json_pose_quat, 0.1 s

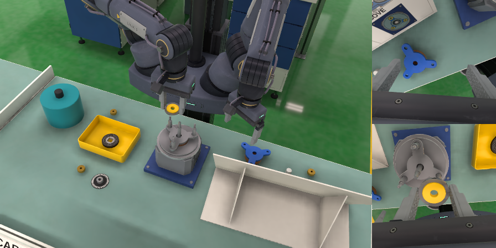R 425 83 222, -1 0 -100, 0 -100 0, 47. L 352 281 138, 0 0 -100, -50 -86 0, 103. Base. Camera 1066 334 916, -64 -21 -74, -36 93 4
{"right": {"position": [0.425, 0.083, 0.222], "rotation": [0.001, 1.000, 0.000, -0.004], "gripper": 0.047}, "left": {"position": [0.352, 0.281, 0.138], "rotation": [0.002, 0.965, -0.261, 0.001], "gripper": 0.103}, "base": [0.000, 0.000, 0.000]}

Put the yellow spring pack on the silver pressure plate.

{"right": {"position": [0.439, 0.109, 0.219], "rotation": [-0.001, 1.000, -0.002, 0.000], "gripper": 0.037}, "left": {"position": [0.336, 0.315, 0.111], "rotation": [0.000, 0.966, -0.260, 0.000]}}
